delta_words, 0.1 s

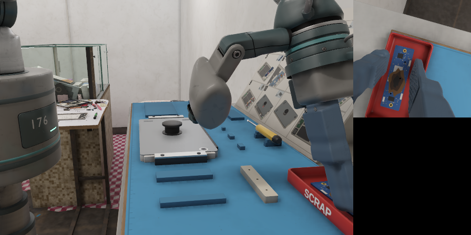R 178 156 265, 19 93 -31, -98 15 -15, 35. Base. Camera 203, 0 26 97, 100 0 0

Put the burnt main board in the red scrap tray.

R left 6 up 28 away 3 tipaway 0 open 9 B500500500
